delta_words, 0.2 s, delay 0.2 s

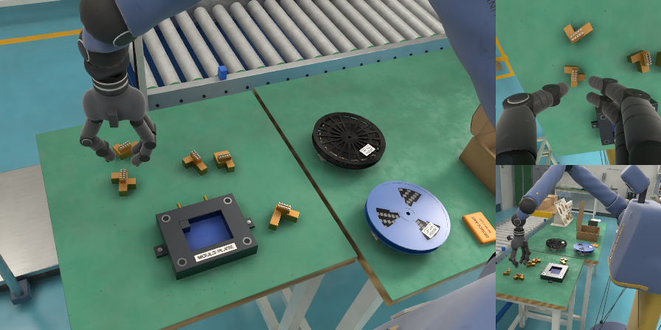R -188 698 619, 0 100 1, 99 0 14, 30, tips 0 -28 176, 15 25 177, -15 25 177. Camera 805, 7 75 65, 100 -10 0

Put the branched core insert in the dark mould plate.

R left 3 down 5 tipaway 0 open 2t500501501i500500501m500500501
